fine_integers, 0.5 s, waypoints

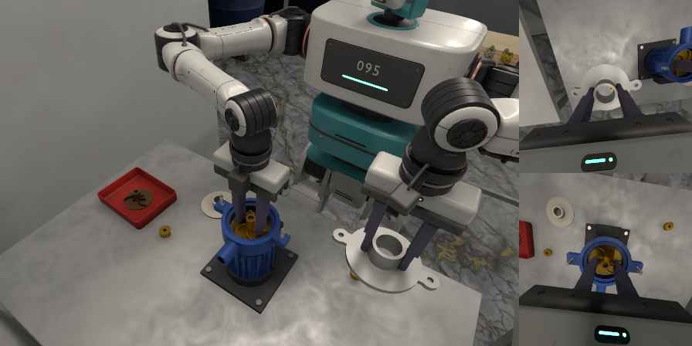R 457 -62 177, 0 0 -100, -4 100 0, 38. L 426 186 259, 0 0 -100, 5 -100 0, 51. Base. Camera 785 188 708, -59 -41 -69, -59 81 2
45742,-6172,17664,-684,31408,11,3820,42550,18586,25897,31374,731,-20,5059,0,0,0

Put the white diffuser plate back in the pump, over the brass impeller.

45635,-6871,21664,-525,31442,18,3820,42561,18493,26017,31359,783,20,4059,-57,0,-2
